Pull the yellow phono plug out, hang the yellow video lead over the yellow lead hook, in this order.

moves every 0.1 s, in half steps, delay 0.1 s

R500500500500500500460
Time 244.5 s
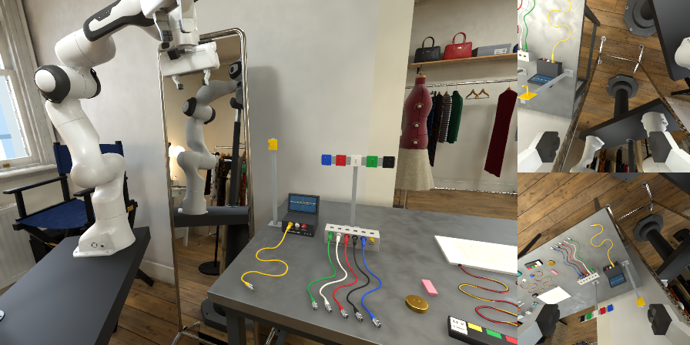C514 R465465363505599516438491578080e382466287 L445474461507599489402510520080e331465476

R503504504500502500460
R505512507502508500460
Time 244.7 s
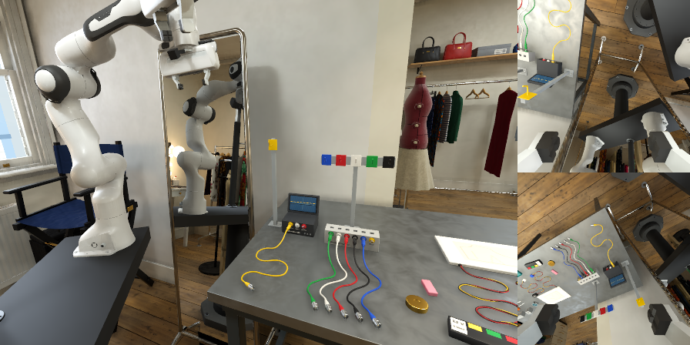C514 R465465363505599516438491578080e382466287 L445474461507599489402510520080e331465476

R511524514502514502500
R516536520504522501500
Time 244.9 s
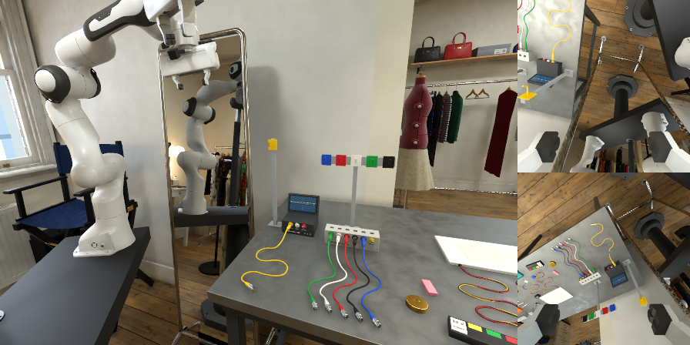C514 R466467365506598516441490580077e382466287 L445474461507599489402510520080e331465476

R524552530507530503465
R529566540509540503500
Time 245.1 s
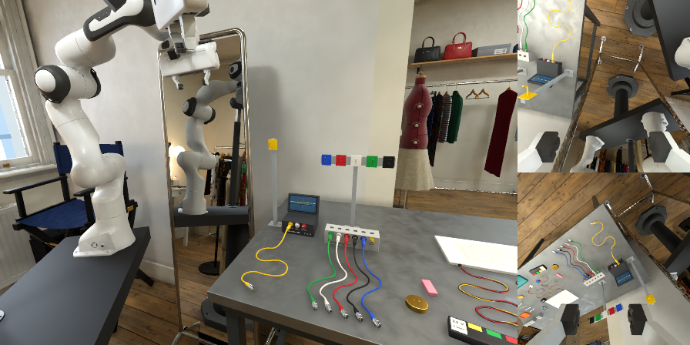C514 R468471367507598518449488585040e382466287 L445474461507599489402510520080e331465476

R534576545509546503500
R534582547509548505500
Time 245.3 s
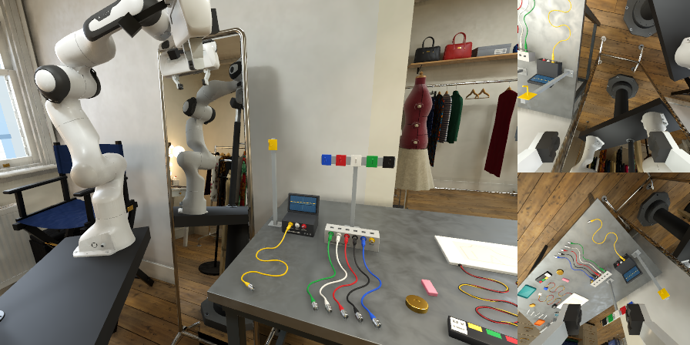C514 R472479372508598519465485592032e381466288 L445474461507599488402510520080e331465476

R537582548511548504500
R539582548513548504500
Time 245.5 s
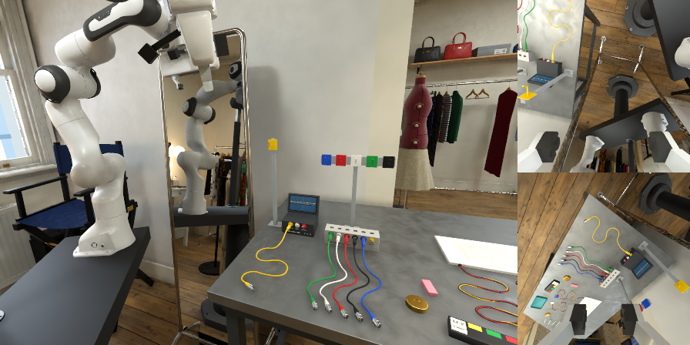C514 R476488377510597521483481597031e382465290 L445474461507599488402510520080e331465476

R539584548513548504500
R537584548513548504500
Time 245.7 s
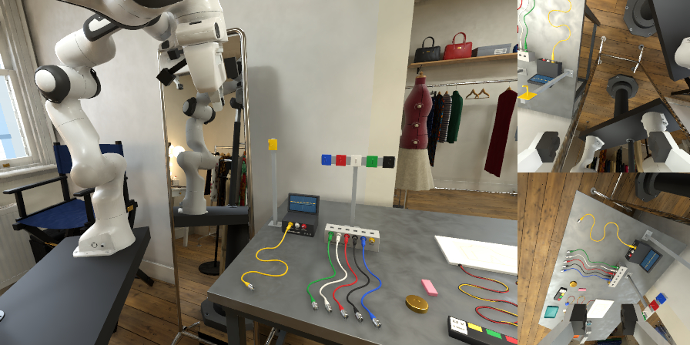C514 R480497382512597523501477597031e383465293 L445474461507599489402510520080e331465476

R535584549513548506500
R537582548513548506500
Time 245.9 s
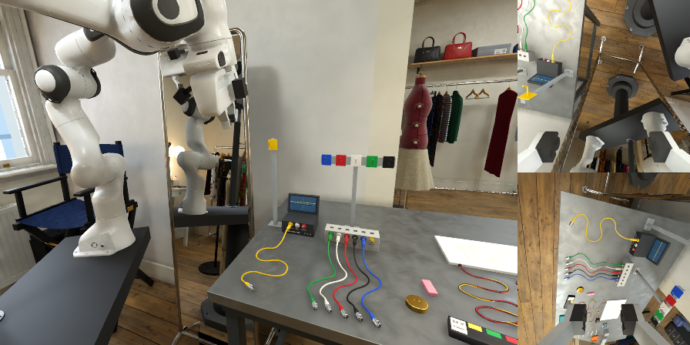C514 R484506388514596525520473594031e384465297 L445474461507599489402510520080e331465476

R539582548513548506500
R537584548514548508500
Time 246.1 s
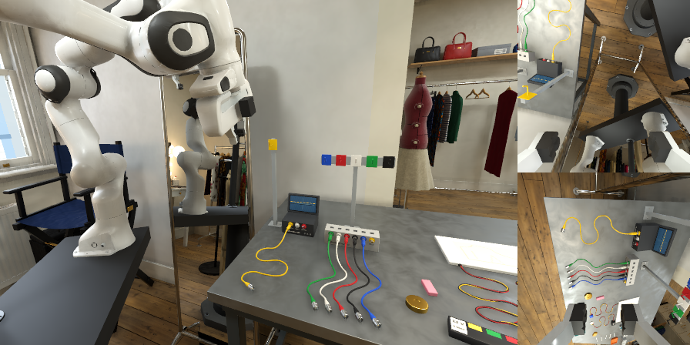C514 R488515393516595526538469587031e387464301 L445474461507599489402510520080e331465476

R537584548515548507500
R537584548515548507500
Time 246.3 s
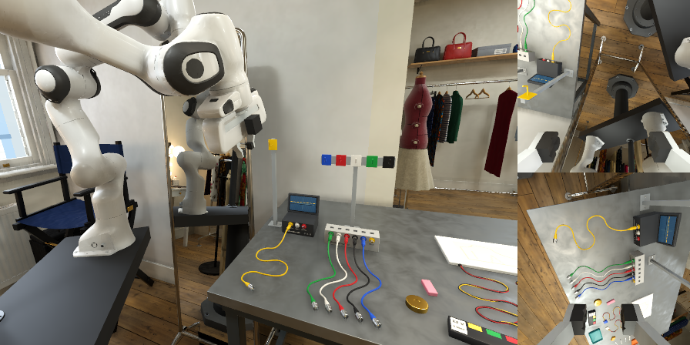C514 R492524398518594528555467577031e391465306 L445474461507599489402510520080e331465476

R537584550515546507500
R537584550517546507500
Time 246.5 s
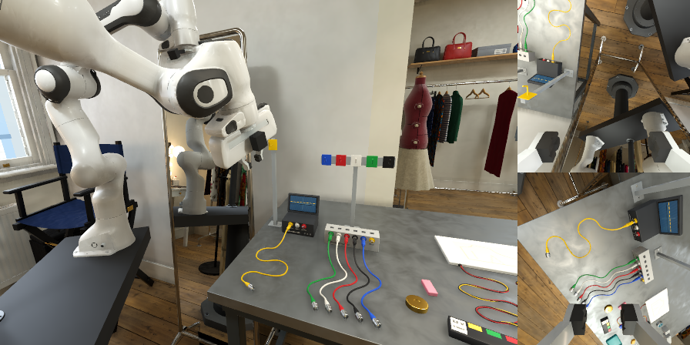C514 R496533404520593530569465563031e395465312 L445474461507599489402510520080e331465476

R537584548518546509500
R537582548518546511500
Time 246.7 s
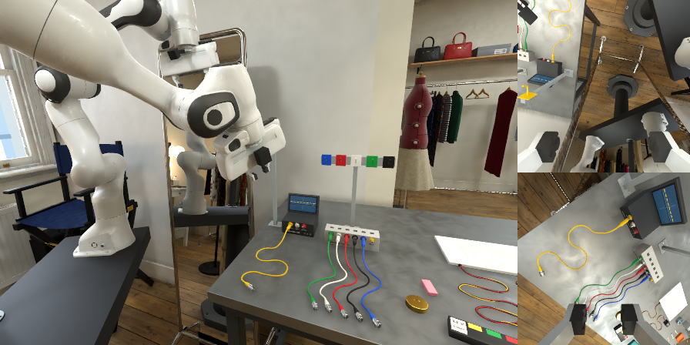C514 R500543409522592532580464548031e400467318 L445474461507599489402510520080e331465476

R539582548518546511500
R537584550518546509500
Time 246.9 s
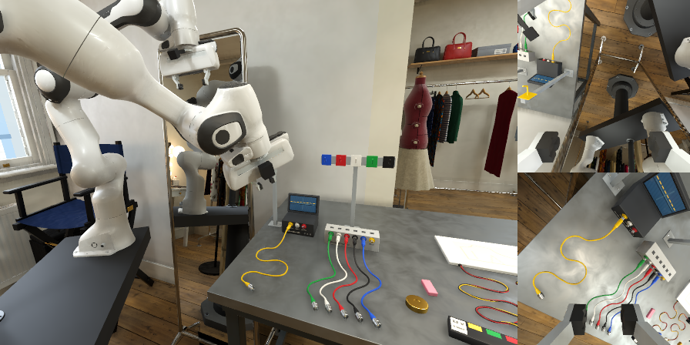C514 R504551414524591534589466530031e405470325 L445474461507599489402510520080e331465476

R537584550518544511500
R537584550520544511500
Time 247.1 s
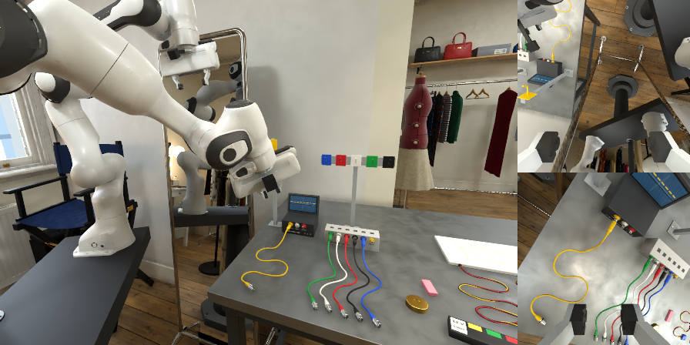C514 R508561420526590535594468511031e410474332 L445474461507599489402510520080e331465476

R536582546520544511500e536554567
R533578547518542511500
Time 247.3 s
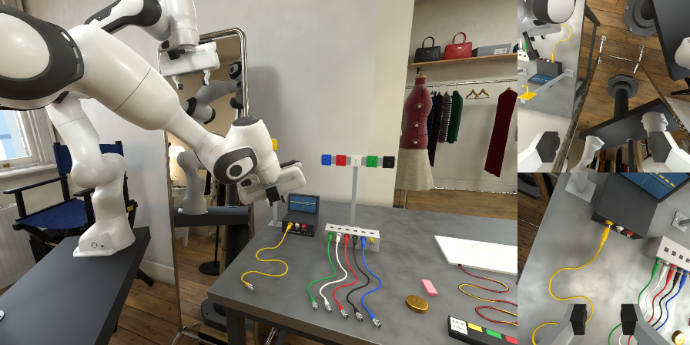C514 R513570425528589537596473492031e415479339 L445474461507599489402510520080e331465476

R530568544516536509500
R526556532514528508500
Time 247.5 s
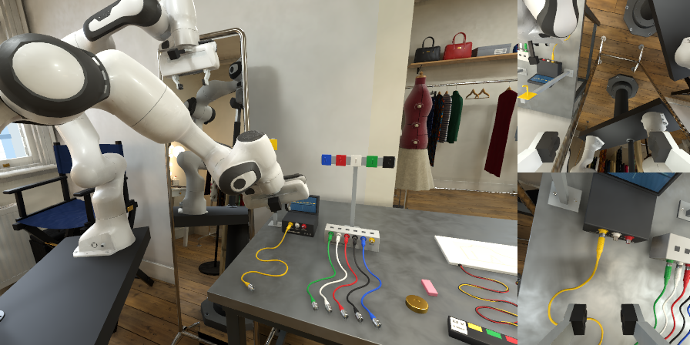C514 R516578430530588538595478476031e418485346 L445474461507599489402510520080e331465476

R518540523511520504500
R511524516509514503500
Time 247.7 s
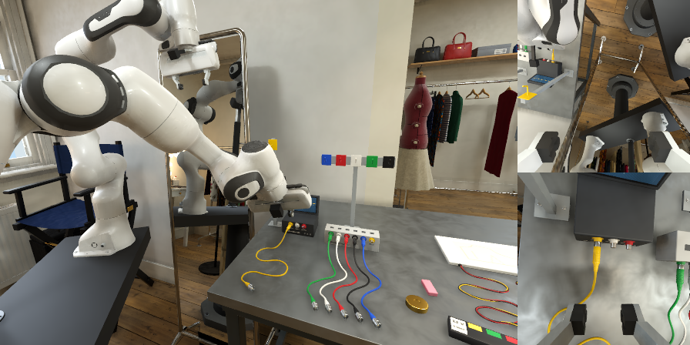C514 R519583433531587539592483466031e421490351 L445474461507599489402510520080e331465476

R506514509
R503506504502502500500
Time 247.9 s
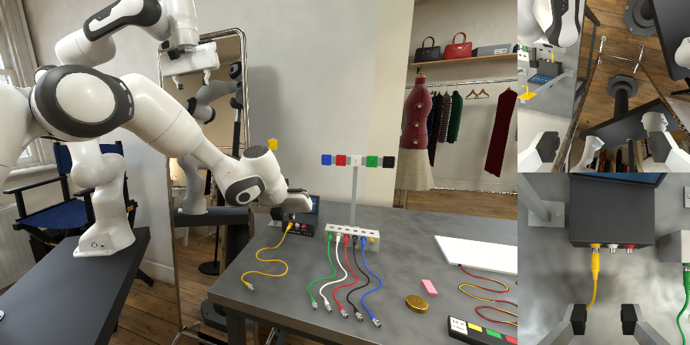C514 R520586434532586540591485461031e423493353 L445474461507599489402510520080e331465476

hold
hold
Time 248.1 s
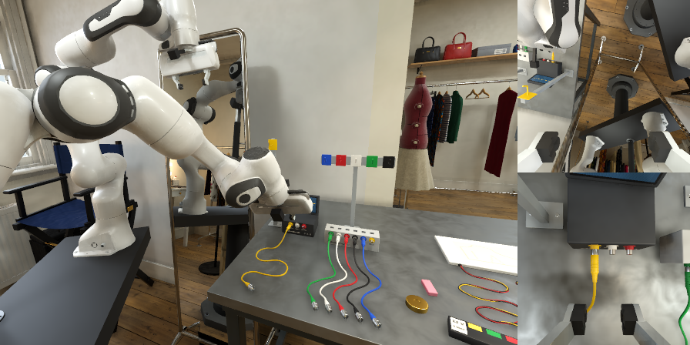C514 R520586435532586540591485461031e423494353 L445474461507599489402510520080e331465476

hold
R501506504
R502514510
